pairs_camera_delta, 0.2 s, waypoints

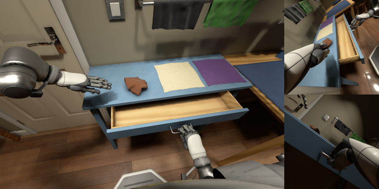R 198 188 609, -13 -17 98, -11 -98 -18, 0, tips 18 46 133, 24 55 134, 6 54 132, -11 56 131. L -242 18 521, -3 65 76, -85 38 -36, 39, tips 30 -105 101, 29 -155 105, 5 -166 110, -19 -156 105. Base. Head -10 50. Camera 1327, 0 -64 -77

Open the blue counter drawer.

R: position x=+1 y=+7 z=-11 rotation rx=-0.1 ry=+0.1 rz=+0.1 thumb thumb_x=+4 thumb_y=+32 thumb_z=-16 index index_x=-3 index_y=-14 index_z=-7 middle middle_x=+0 middle_y=-4 middle_z=-2 ring ring_x=+0 ring_y=-5 ring_z=-2 | L: position x=+0 y=+0 z=+0 rotation rx=+0.1 ry=+0.0 rz=+0.0 grip=-1 thumb thumb_x=+0 thumb_y=+0 thumb_z=+0 index index_x=+0 index_y=+0 index_z=+0 middle middle_x=+0 middle_y=+1 middle_z=+1 ring ring_x=+0 ring_y=-1 ring_z=+0 | base forward=+0 left=+0 turn_left=+0.0 | head pan=-0.2 tilt=+0.0
